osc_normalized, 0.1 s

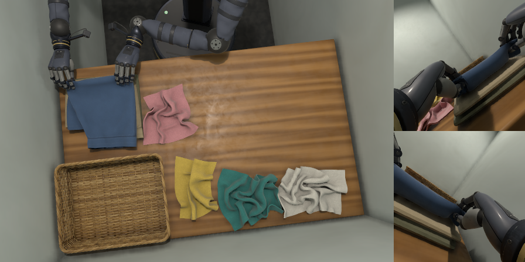R 592 -352 68, 75 25 -61, 57 19 79, 0, tips 21 45 122, 24 61 126, 4 59 126, -13 54 122, -28 55 109. L 530 -166 69, 80 -4 -60, -60 3 -80, 0, tips 20 -46 121, 21 -64 127, 4 -58 125, -12 -51 122, -28 -53 109. Base. Camera 765 191 1169, -9 -2 -100, -22 98 0

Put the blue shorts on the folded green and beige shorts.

[-0.005, 0.003, -0.004, 0.000, 0.000, 0.000, 1.00, 0.000, 0.000, 0.000, 0.000, 0.000, 0.000, 0.000, 0.000, 0.000, 0.000, 0.000, 0.000, 0.000, 0.000, 0.000, -0.011, 0.001, -0.005, 0.000, 0.000, 0.000, 1.00, 0.000, 0.000, 0.000, 0.000, 0.000, 0.000, 0.000, 0.000, 0.000, 0.000, 0.000, 0.000, 0.000, 0.000, 0.000, 0.000, 0.000, 0.000]
